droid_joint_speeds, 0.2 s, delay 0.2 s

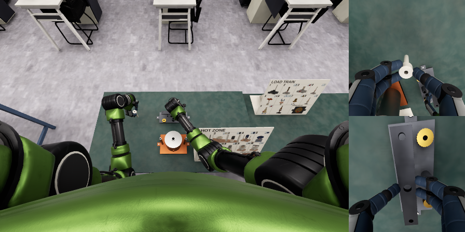R joints -31 10 74 -26 -51 -138, 529 7 67, 0 0 -100, -100 0 0, 23, tips 0 -19 144, 12 21 146, -12 21 146. L joints 10 -8 120 20 -77 151, 460 248 220, 0 0 -100, 93 -36 0, 15, tips 0 17 145, 12 -15 147, -12 -15 146. Torso joints 805. Base. Head 0 66. Camera 95 1 968, 41 0 -91, 0 -100 0

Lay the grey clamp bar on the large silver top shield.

[-0.28, -0.39, 0.85, -0.06, -0.59, 0.11, 0.93, 0.000, 0.000, 0.000, 0.000, 0.000, 0.000, 0.000, 0.000, 0.000, 0.00, 0.01, -0.01, 0.00, 0.00, 0.00, 1.00, 0.000, 0.000, 0.000, 0.000, 0.000, 0.000, 0.000, 0.000, 0.000, 0.000, 0.000, 0.000, 0.00, 0.00, 0.00]
